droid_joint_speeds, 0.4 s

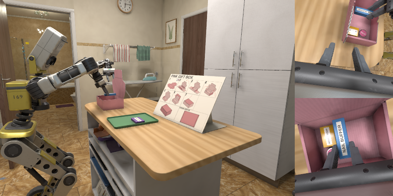R joints 116 6 -102 90 -91 78 84, 482 46 105, 45 0 -89, 1 -100 0, 27. L joints 108 35 -94 38 -45 99 -77, 573 250 193, 1 -65 -76, -100 -2 0, 43. Torso joints 283. Base. Camera 167 -1319 319, 43 88 -18, 90 -44 0

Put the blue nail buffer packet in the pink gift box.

[-0.19, -0.03, 0.00, -0.21, 0.16, 0.01, -0.20, 0.79, 0.00, 0.00, 0.00, 0.00, 0.00, 0.00, 0.00, 0.61, 0.000, 0.000, 0.000, 0.000]
